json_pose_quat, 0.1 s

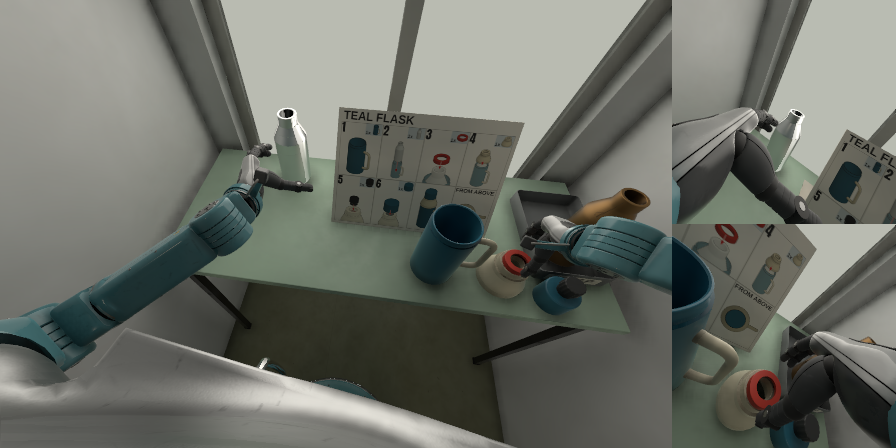R 502 -306 133, 0 0 -100, 97 -24 0, 81, tips 15 -1 125, 24 94 126, 7 95 126. L 519 221 234, 74 -52 -43, -57 -82 0, 96, tips 15 27 114, 21 -121 114, 4 -122 115. Camera 133 18 643, 55 14 -83, 25 -97 0
{"right": {"position": [0.502, -0.306, 0.133], "rotation": [0.002, -0.786, -0.618, 0.001], "gripper": 0.081, "thumb": [0.015, -0.001, 0.125], "index": [0.024, 0.094, 0.126], "middle": [0.007, 0.095, 0.126]}, "left": {"position": [0.519, 0.221, 0.234], "rotation": [0.161, 0.807, -0.254, 0.509], "gripper": 0.096, "thumb": [0.015, 0.027, 0.114], "index": [0.021, -0.121, 0.114], "middle": [0.004, -0.122, 0.115]}}

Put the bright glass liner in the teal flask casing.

{"right": {"position": [0.502, -0.306, 0.132], "rotation": [0.001, -0.787, -0.617, 0.000], "middle": [0.006, 0.095, 0.126]}, "left": {"position": [0.552, 0.265, 0.246], "rotation": [0.122, 0.829, -0.198, 0.509], "thumb": [0.015, 0.028, 0.114], "index": [0.022, -0.121, 0.114]}}
